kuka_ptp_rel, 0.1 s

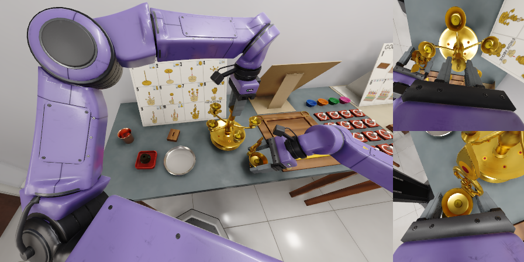R joints 107 68 73 124 107 68 -72, 395 -112 50, -10 64 -76, 99 16 0, 75. L joints 138 7 57 77 111 100 138, 495 1 182, 0 0 -100, 90 44 0, 33. Torso joints 608. Base. Head 18 52. Camera 122 23 498, 59 19 -79, 31 -95 0

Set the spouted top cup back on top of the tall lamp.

R: PTP_REL {A1 1.17, A2 0.08, A3 0.63, A4 -0.82, A5 0.34, A6 1.35, A7 0.50}
R: GRIP(65.3)
L: PTP_REL {A1 -0.57, A2 0.42, A3 0.86, A4 0.06, A5 -1.13, A6 0.50, A7 -10.20}
L: GRIP(1.4)
